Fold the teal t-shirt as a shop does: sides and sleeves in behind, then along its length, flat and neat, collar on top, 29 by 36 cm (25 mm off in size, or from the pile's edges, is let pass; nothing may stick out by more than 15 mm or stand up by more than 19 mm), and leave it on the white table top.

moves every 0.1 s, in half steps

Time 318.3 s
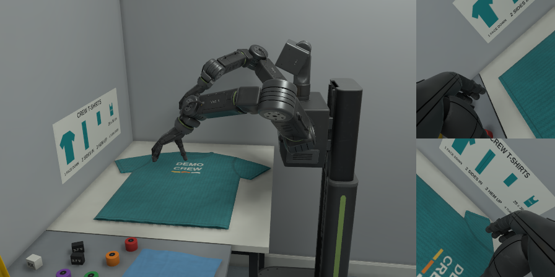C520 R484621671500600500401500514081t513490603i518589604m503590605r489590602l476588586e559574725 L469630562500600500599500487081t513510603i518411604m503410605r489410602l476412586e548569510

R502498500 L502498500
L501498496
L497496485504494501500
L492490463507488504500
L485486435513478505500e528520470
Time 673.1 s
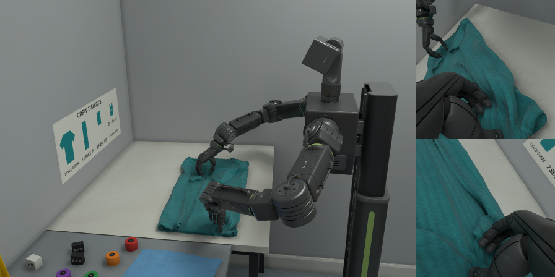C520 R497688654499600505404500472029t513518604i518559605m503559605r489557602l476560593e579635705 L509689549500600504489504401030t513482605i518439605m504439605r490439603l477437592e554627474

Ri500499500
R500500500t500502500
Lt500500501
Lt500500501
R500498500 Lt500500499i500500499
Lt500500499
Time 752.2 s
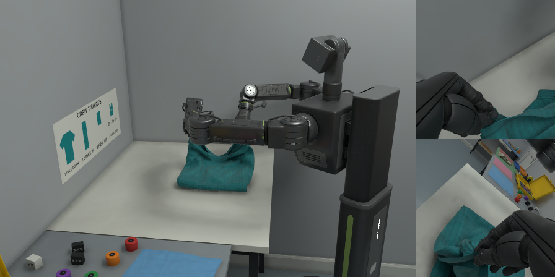C520 R541652674498600496466495406000t513536605i519545606m503540606r490538602l476540592e621613710 L483652684498599510519510402000t511460603i519458606m502459607r489462602l477460592e496613583

R509438436505496497500e485460494 L470436445500490500500
R510440434502496499500e483462494 L468438443500490500500e489470452
R508444432502494499500e480460491 L471444442500492500500
R508448432502496499500e478466490 L469446441500492500500
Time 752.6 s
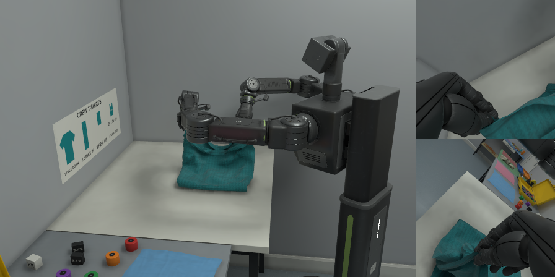C520 R543642663499600498468498405000t513536605i519545606m503540606r490538602l476540592e619607709 L479642675497599510524511403000t510459602i518459605m502458607r489462602l477460592e495608575

R506454432504496499500 L469454439498492500500
R507460430504496499500 L469458439498490500500t507475484
R507466430504496499500 L470466437498490500500
R507470428504496499500 L470468435500488500500
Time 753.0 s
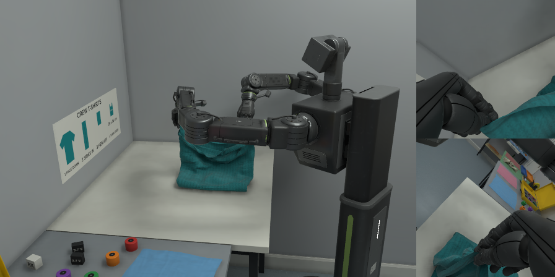C520 R544637654500600500470500405000t513536605i519545606m503540606r490538602l476540592e615602707 L474637667497600509528510405000t510457602i518460605m502457608r489462602l477460592e494606567

R505472427 L470470435500486500500
R506474425502498499500 L471472433500486500500
R504474425504498499500e466466477 L471474433500486500500
R504476423505498497500 L471476431500486500500
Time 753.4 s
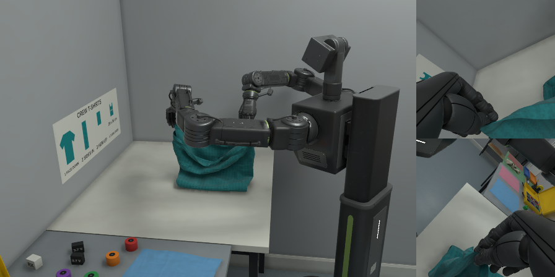C520 R544632641500600503471503404000t513536605i519545606m503540606r490538602l476540592e610597704 L468632655496599509536510407000t510457602i518461604m502457608r489462602l477460592e494605558

R505476421504498499500 L472476429500486500500i497517491
R505478419504498499500 L470478427500486500500
R505480419504496499500 L471478425500486500500e506494448
R504482417 L471482425498486500500e509496447
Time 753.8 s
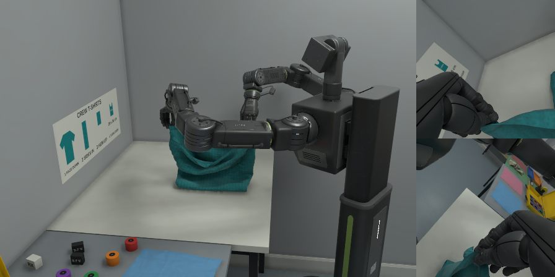C520 R545629628501600506473506404000t513537605i519545606m503540606r490538602l476540592e604591699 L464629643496599510543510410000t510457602i518461604m502457608r489462602l477460592e495604549

R502484416502498499500 L471484423498486500500e511494447
R502488414502498499500 L470486421500486500500
R502488414504498499500 L470486421500486500500
R501490420504498499500e457472448 L473490426500486500500
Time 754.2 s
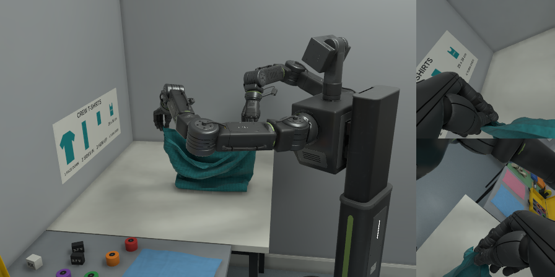C520 R545627614502600508474508404000t513537605i519545606m503540606r490538602l476540592e596587691 L458627630495599509550510414000t510457602i518461604m502457608r489462602l477460592e497604539

R501494428e462474452 L477492435500488500500
R501496443502498500500 L484494447500490502500
R502498457 L489496460
R504498474 L493496476498496500500
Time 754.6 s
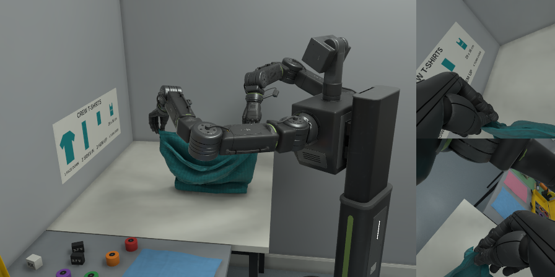C520 R545626605502600510475510404000t513537605i519545606m503540606r490538602l476540592e591583684 L456626622494599509554511417000t510457602i518461604m502457608r489462602l477460592e499605533

R503500486500500500500
L501498496
hold
hold
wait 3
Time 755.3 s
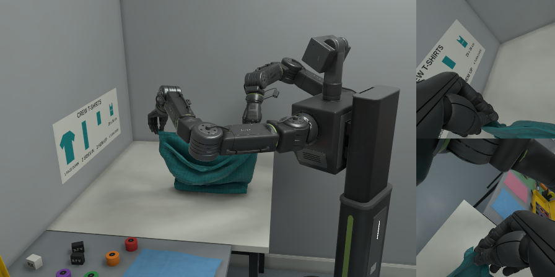C520 R545626604502600510475510404000t513537605i519545606m503540606r490538602l476540592e590583683 L455626621495600508555510417000t510457602i518461604m502457608r489462602l477460592e499605532

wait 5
R504498501 L504498501
R503498503 L505498505 B500500502
R505498505 L506498510 B500500504
R504498507500502500500 L507498514500502502500 B500500506
R506498510500504500500 L507498520500504502500 B500500507
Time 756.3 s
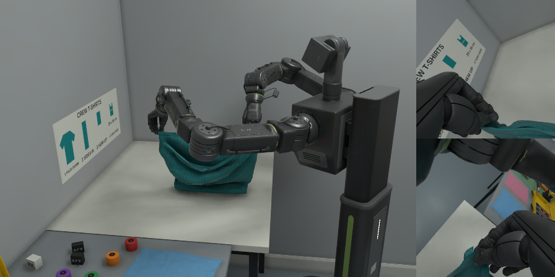C520 R545626604502600510476510404000t513537605i519545606m503540606r490538602l476540592e590583683 L455626620495600508556510417000t510457602i518461604m502457608r489462602l477460592e500605532

R505498512500506500500 L508498525 B500500509
R507498514500506500500 L509498529502506500500 B500500510
R509500514500506500500 L512498534502506500500 B500500512
R508500516500506500500 L513498538500508500500 B500500513
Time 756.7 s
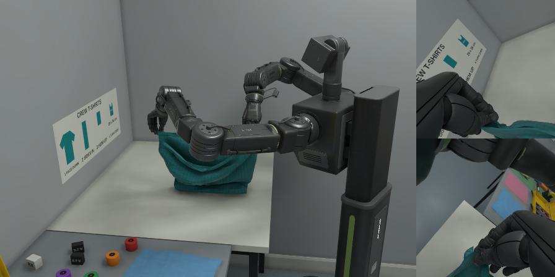C520 R545626604502600510475510404000t513537605i519545606m503540606r490538602l476540592e588583684 L455626620494599508556510418000t510457602i518461604m502457608r489462602l477460592e500605531

R508500518500508500500 L514498543500508500500 B500500515
R509498521500508500500 L515498547500508500500 B500500516
R509498523500508500500 L516498551500508500500 B500500517
R510498525500510500500 L517498556500510500500 B500500518
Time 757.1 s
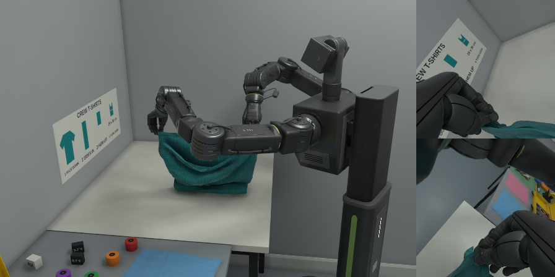C520 R545626603502600510476510403000t513537605i519545606m503540606r490538602l476540592e586582685 L455626619495600508556510418000t510457602i518461604m502457608r489462602l477460592e501604531

R510498527500510500500 L517498558500510500500 B500500519
R512498528500510500500 L518498562502510500500e489488545 B500500521
R511500529500510500500e524492520 L519496564501510502500e488488549 B500500522
R511500529500512500500e526490521 L519496566501512502500 B500500522
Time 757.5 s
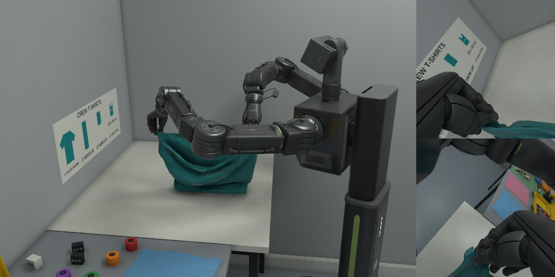C520 R545626603502600509477510403000t513537605i519545606m503540606r490538602l476540592e583582687 L455626619495600508556510418000t510457602i518461604m502457608r489462602l477460592e502603530

R511498531502512500500e525492523 L520496569500512502500 B500500522
R513498532502512500500e525496525 L520498571500512500500 B500500523
R512498534500512500500e527498525 L522498573500512500500m503515491 B500500524
R512498534500514500500e528498527 L522498573500514500500 B500500524
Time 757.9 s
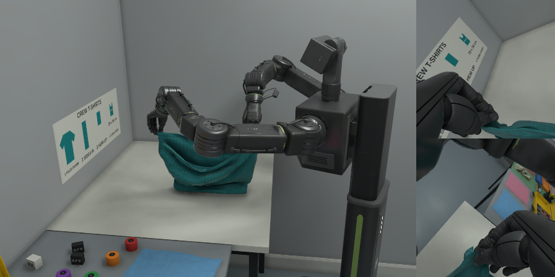C520 R545626603502599510477510403000t513537605i519545606m503540606r490538602l476540592e581581688 L455626618494600508557510418000t510457601i518461604m502457608r489462602l477460592e503602531

R512500534500514500500e528500527 L522498573500514500500 B500500524
R512498534500514500500e528500527 L521498575500514500500 B500500524
R512498534500512500500e528500527 L521498575502512500500 B500500525
R512498534500512500500 L523498575502512500500 B500500525
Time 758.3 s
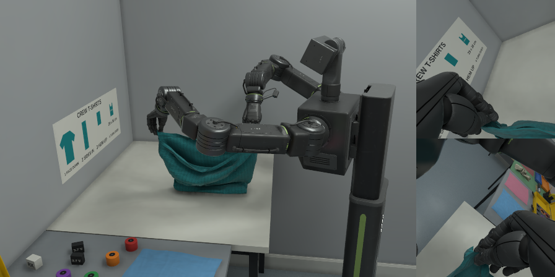C520 R545626603502600510477510403000t513537605i519545606m503540606r490538602l476540592e577580689 L455626618495600508556510418000t510456601i518461604m502457608r489462602l477460592e505601532

R512500534500512500500 L521498575502512500500 B500500524
R512500534500514500500 L522498573500514502500 B500500523
R510500533500514500500 L522498573500514502500 B500500523
R510498533500512500500 L520498571500512502500 B500500523
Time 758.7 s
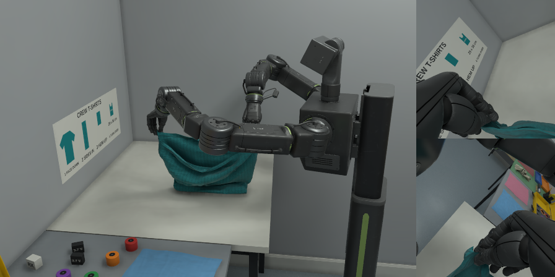C520 R545626603502600510476510403000t513537605i519545606m503540606r490538602l476540592e574580691 L455626618494600508556510418000t510456601i518461604m502457608r489462602l477460592e507601533

R511498531500512500500 L520498569500512500500 B500500522
R511498529500512500500 L519498566500512500500 B500500521
R511500529500512500500 L519498564500512500500 B500500520
R510500527502510500500 L518498562502510500500 B500500520
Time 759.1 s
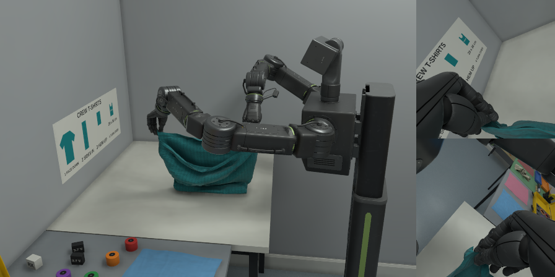C520 R545626603502600509476510403000t513537605i519545606m503540606r490538602l476540592e572580692 L455626618495600508556510418000t510456601i518461604m502457608r489462602l477460592e509601535

R510498527502510500500 L517500558502510500500e496494552 B500500519
R508498525500510500500 L516500553502508500500 B500500517
R507498522500508500500 L515498551500508500500 B500500516
R507500520500508500500 L515498547500508502500 B500500515
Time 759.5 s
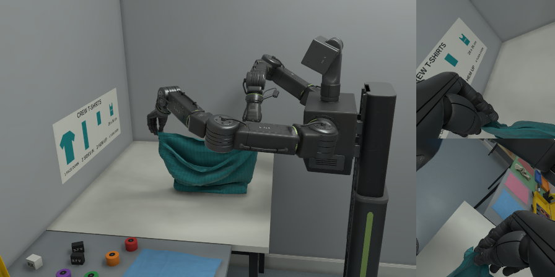C520 R545626603502600510476510403000t513537605i519545606m503540606r490538602l476540592e569580693 L455626619495599508556510418000t510456601i518461604m502457608r489462602l477460592e512600536

R508500518500508500500 L512498542500508502500 B500500513
R508500516 L511498538500508500500 B500500512
R506498516500506500500 L510498533500506500500 B500500510
R505498514 L509498529 B500500509
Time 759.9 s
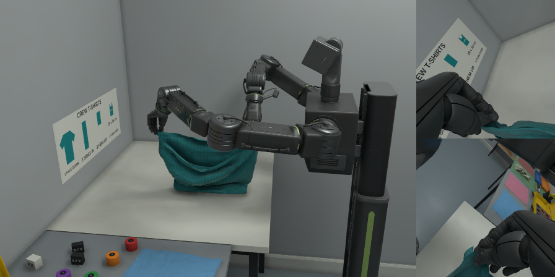C520 R545626603502600510476510403000t513537605i519545606m503540606r490538602l476540592e568580693 L455626619495600508556510418000t510456601i518461604m502457608r489462602l477460592e513600538

R505498512500504500500 L508498525500504500500 B500500507
R504500507500504500500e511496507 L508498518 B500500506
R505500505 L507498514 B500500504
L506498510502502500500
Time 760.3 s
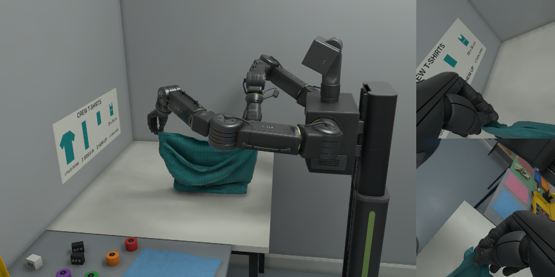C520 R545626604502600509476510403000t513537605i519545606m503540606r490538602l476540592e568580694 L455626620495600508556510418000t510456601i518461604m502457608r489462602l477460592e514600539

hold
R502498500
hold
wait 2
R502502490 L500500492
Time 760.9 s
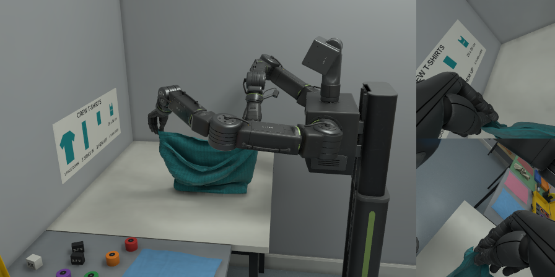C520 R545626604502600510476510403000t513537605i519545606m503540606r490538602l476540592e568580694 L455626621495599509555510417000t510456601i518461604m502457608r489462602l477460592e514600539

R500504482498500501500 L498504483500498500500
R499508469 L493508470500496500500
R498512458496502501500 L489512458
R497518446494504501500 L484516447502494500500
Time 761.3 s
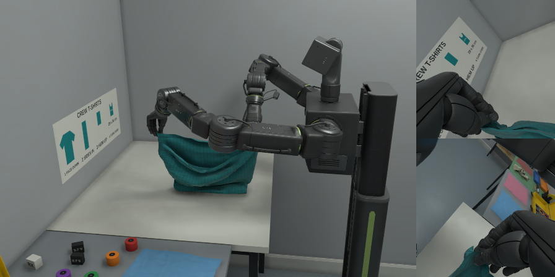C520 R545627600502600508475509403000t513537605i519545606m503540606r490538602l476540592e565579691 L454627617494599509557510418000t510456601i518461604m502457608r489462602l477460592e514601536

R497522437493504502500 L482520440502494500500
R496526433493502502500e461492449 L481526434500492500500
R496528431493502504500 L481528434500492502500
R496530433491502504500 L481530434500492502500
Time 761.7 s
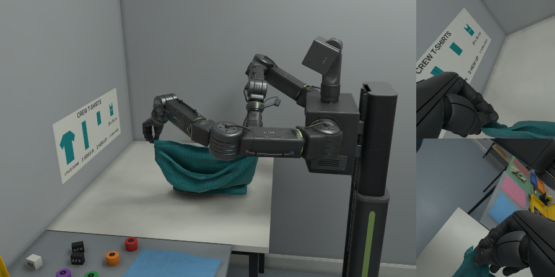C520 R544631590501600505474505404000t513537605i519545606m503540606r490538602l476540592e560578683 L451631607494599509560511421000t510456601i518461604m502457608r489462602l477460592e514604528

R497532434491504504500 L480532438500492502500
R499532436491504502500 L482534438500492500500
R498534438491504502500 L482534440500492500500e507514463
R498536440491502502500 L483534442500492500500
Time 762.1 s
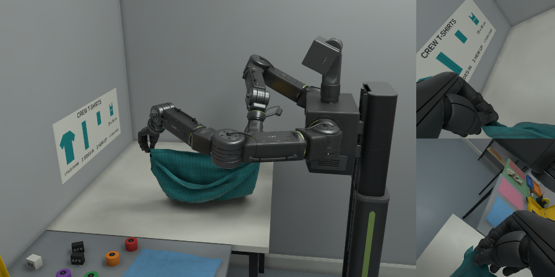C520 R543637579500600501472501404000t513537605i519545606m503540606r490538602l476540592e554578674 L448636597493599509563511423000t511456601i518461604m502457608r489462602l477460592e516607521

R498538442491502502500 L483536444500492500500
R499540444491502504500e473512448 L484538445500492502500
R499540446491504504500 L484540447500492502500
R498540448493504504500 L485542449501492502500
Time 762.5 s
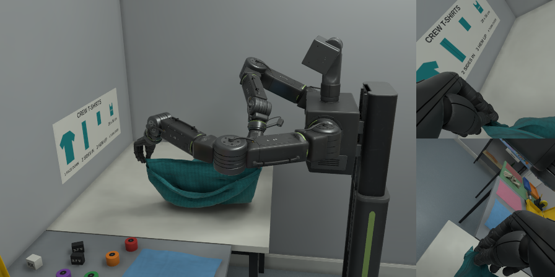C520 R542643570499600496471496405000t513537605i519545606m503540606r490538602l476540592e549579666 L445643588492599509566512426000t511456601i518461604m502457608r489462602l477460592e517610516

R498542448493506502500 L485542449501492502500
R500544449493506502500 L485544451501492502500
R500548451493506502500 L485546451500490500500
R501550453493506504500 L486550454500490500500e506518483
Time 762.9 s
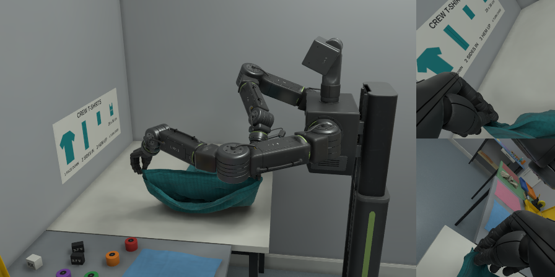C520 R542650561498600493468493406000t513537605i519545606m503540606r490538602l476540592e545584657 L442650580491599509569513429000t511456601i518461604m502457608r489462602l477460592e519614511

R499552454493506504500 L486552455502490500500e509516481
R501554455493506504500 L488554456501492502500e506520485
R501556455493506502500e475580467 L488556458501492502500
R500558457491506502500e478600472 L488558458500492502500
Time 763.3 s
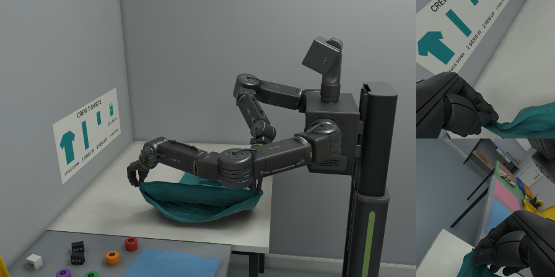C520 R541659553496599490465489407000t513537605i519545606m503540606r490538602l476540592e541594651 L440659572490599509573514433000t511456601i518461604m502457608r489462602l477460592e520617508

R502560459493506502500e482614479 L489560460500492502500
R501556463493506502500e488614481 L490554465500492502500e503524497
R501550469493504502500e496606483 L493550470501492502500
R502540476495504503500e501588488 L495538476
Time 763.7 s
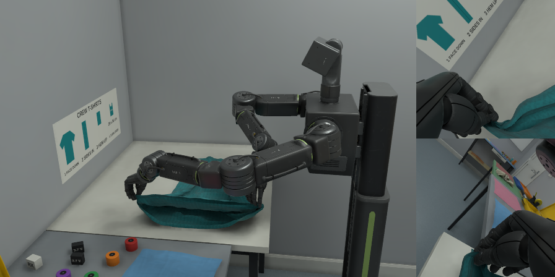C520 R541668547495599486462485409000t513537605i519545606m503540606r489539602l476540592e538611647 L437668566489599509576515436000t511456601i518461604m502457608r489462602l477460592e522622506

R504532484e504570493 L498530483500496500500
R504520491 L498516491
hold
L502502500
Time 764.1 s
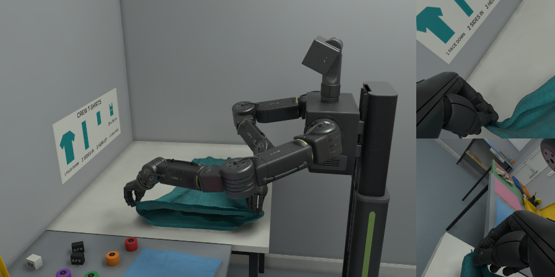C520 R541672545494599485461484409000t513537605i519545606m503540606r489539602l476540592e539620646 L437672564489599509577515437000t511456601i518461604m502457608r489462602l477460592e522623506

R502500500
hold
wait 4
R503502497e501512496 L501500496
R502506490e502522490 L498504491
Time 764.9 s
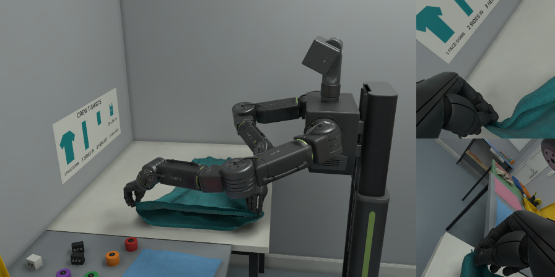C520 R541673545494599485461484409000t513537605i519545606m503540606r489539602l476540592e539621646 L437672564489599509577515437000t511456601i518461604m502457608r489462602l477460592e522623506

R502512482498502500500e504534482 L496510483
R504516476498504500500e507544479 L493516478500498500500
R502522474500506502500e510554476 L492522475
R505528472500506502500e516570475 L491528477
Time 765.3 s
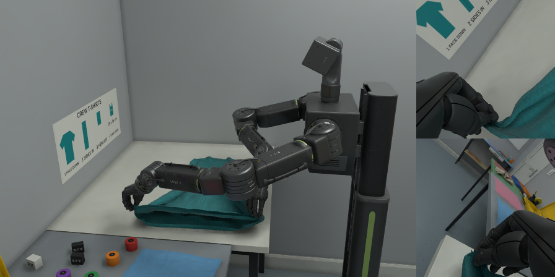C520 R541675541493599485460483410000t513537605i519545606m503540606r489539603l476540592e540627643 L435675560489599509577515438000t511456601i518461604m502457608r489462602l477460592e522625506

R506532477500506502500e520574478 L493532480500498502500
R507536481500506500500e525578483 L493534486
R509536490e527576490 L494536490500498502500
R509538496500504500500e531576499 L497536497500498500500
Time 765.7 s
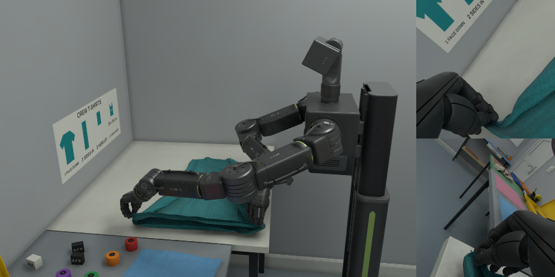C520 R541680538493599485458483411000t513537605i519545606m503540606r489539603l476540592e543639640 L434680558488599509577515438000t511456601i518461604m502457608r489462602l477460592e522628507

R510538502500504500500e531566501 L497534503
R511534505e528556505 L500532508
R509528506e523546506 L502526509
R509522506500502500500e521538505 L502520507
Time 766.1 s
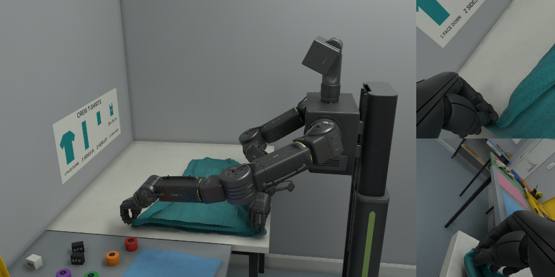C520 R543686538493599485456484412000t513537605i519545606m503540606r489539603l476540592e548648640 L433686558489599509578515439000t511456601i518461604m502457608r489462602l477460592e522630509

L502510507
hold
R503502503
hold
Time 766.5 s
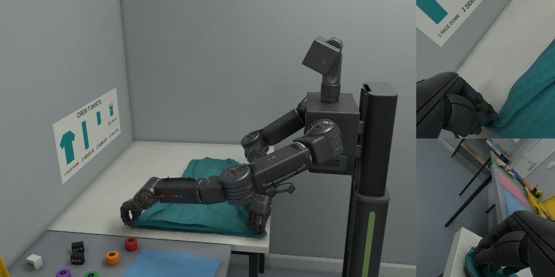C520 R543688538492599485455484412000t513537605i519545606m503540606r489539603l476540592e549651641 L433688559488599509578515439000t511456601i518461604m502457608r489462602l477460592e522631510

L502498500
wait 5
R502494500
R500486500e504506501
R496474499498498500500e504510499
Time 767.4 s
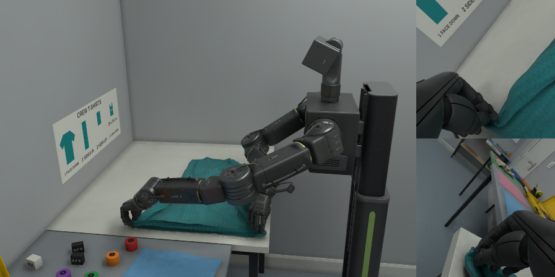C520 R543687538492599485455484412000t513537605i519545606m503540606r489539603l476540592e549651641 L433688559488599509578515439000t511456601i518461604m502457608r489462602l477460592e522631510

R490466498498496500500e500502498
R484460498500494500500e492488498
R478456499500492500500
R471458499500492500500
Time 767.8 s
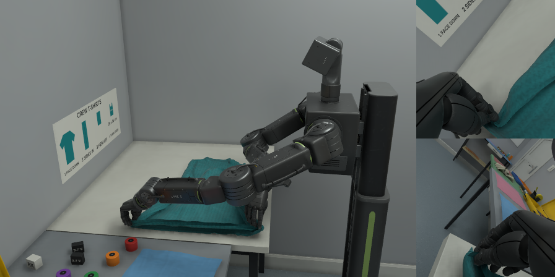C520 R539681538493599485458484411000t513537605i519545606m503540606r489539603l476540592e549650640 L433688559488599509578515439000t511456601i518461604m502457608r489462602l477460592e522631510

R466460498500492502500
R461464499500492502500e477454501
R455468499500492502500e477452503
R451472500500492500500
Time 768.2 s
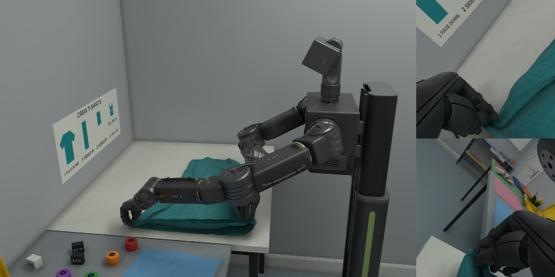C520 R533675537493599485463483409000t513537605i519545606m503540606r489539602l476540592e545644640 L433688559488599509578515439000t511456601i518461604m502457608r489462602l477460592e522631510

R446476501498492500500
R446480503498490500500
R445486505
R445496507500492502500
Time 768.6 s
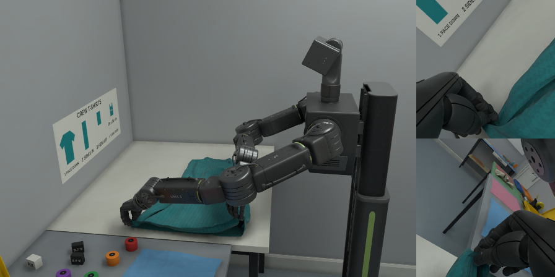C520 R524673537495599484467483407000t513537605i519545606m503540606r490538602l476540592e543639640 L433688559488599509578515439000t511456601i518461604m502457608r489462602l477460592e522631510

R446502510500492502500
R446510510
R446516510500494500500
R449520508500494500500
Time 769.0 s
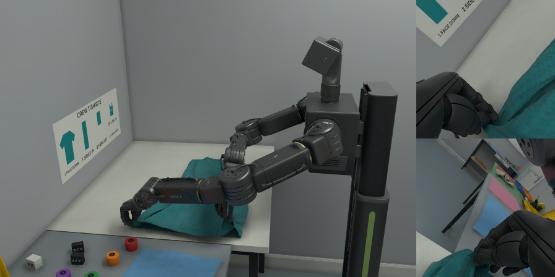C520 R515675538495599484471483406000t513537605i519545606m503540606r490538602l476540592e543637640 L433688559488599509578515439000t511456601i518461604m502457608r489462602l477460592e522631510

R453524509500494500500
R458528511500494502500
R462534511
R469536511500496502500
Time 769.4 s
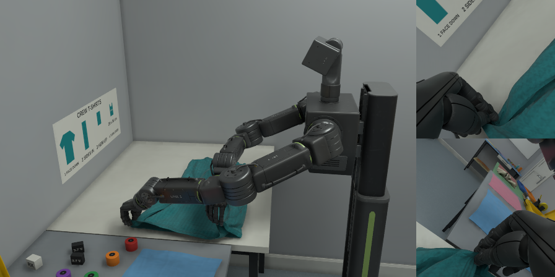C520 R508679539495599484474483405000t513537605i519545606m503540606r490538602l476540592e543638638 L433688559488599509578515439000t511456601i518461604m502457608r489462602l477460592e522631510

R475534510
R484528508500498500500
R490522508
R497514505
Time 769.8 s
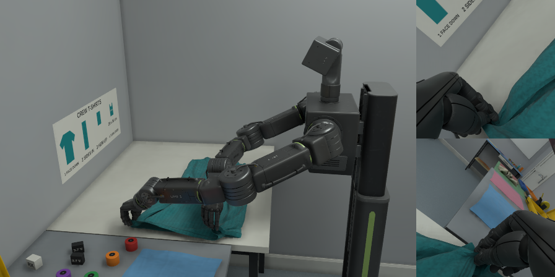C520 R505684541496599484475483405000t513537605i519545606m503540606r490538602l476540592e544641637 L433688559488599509578515439000t511456601i518461604m502457608r489462602l477460592e522631510

hold
R501502502
hold
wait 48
R500498502
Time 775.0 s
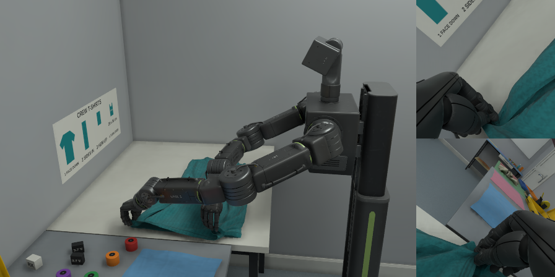C520 R504685541496599484475483405000t513537605i519545606m503540606r490538602l476540592e544641637 L433688559488599509578515439000t511456601i518461604m502457608r489462602l477460592e522631510

R495498503
R489498503498498501500
R483498504
R478500505496500501500
